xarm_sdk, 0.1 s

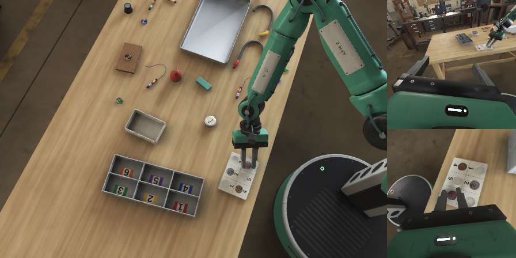R 317 -446 753, 44 55 -71, 78 -63 0, 25. L 455 88 972, 38 -90 -21, -90 -31 -31, 110. Base. Camera 709 -393 1945, -27 -21 -94, -73 69 5
right.set_servo_cartesian([317.4, -446.1, 752.6, 179.9, -44.8, 51.3])
right.set_gripper_position(190)
left.set_servo_cartesian([454.9, 87.8, 972.1, -123.5, -67.9, -125.6])
left.set_gripper_position(850)
base.move(0.0, 0.0, 0.0)

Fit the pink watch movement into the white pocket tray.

right.set_servo_cartesian([316.8, -446.3, 752.6, 179.9, -44.8, 51.3])
right.set_gripper_position(267)
left.set_servo_cartesian([454.8, 87.6, 972.1, -123.3, -68.0, -125.7])
